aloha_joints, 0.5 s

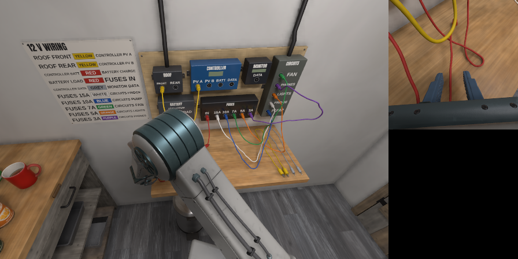R joints -64 44 -3 108 110 -50 -36, 444 361 913, 69 -30 -66, -40 -92 0, 36. Torso joints 560. Base. Head 15 43. Camera 4 171 1577, 71 18 -68, 25 -97 0
[-1.124, 0.777, -0.060, 1.893, 1.922, -0.873, -0.635, 0.32, 0.560, 0.000, 0.000, 0.000, 0.254, 0.751]

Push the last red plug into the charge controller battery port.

[-1.098, 0.818, -0.078, 1.879, 1.878, -0.833, -0.612, 0.00, 0.560, 0.000, 0.000, 0.000, 0.253, 0.751]
